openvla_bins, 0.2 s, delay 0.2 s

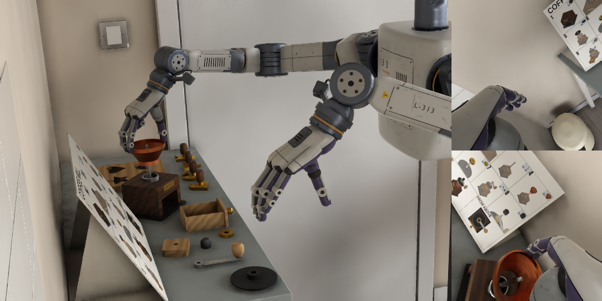R -206 -21 1888, 4 94 35, -79 24 -56, 89, tips 15 -5 124, 24 100 125, 6 99 126, -10 43 56, -22 42 51. L 111 90 1223, 6 95 31, 97 -13 20, 96, tips 15 12 123, 21 -106 124, 4 -106 125, -13 -107 122, -28 -104 102. Camera 747, -6 -95 -31

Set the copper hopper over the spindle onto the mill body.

129 139 131 128 128 128 198 128 128 128 128 128 128 128 128 128 128 128 128 128 128 128 128 128 128 128 128 128 255 128 128 128 128 128 128 128 128 128 128 128 128 128 128 128
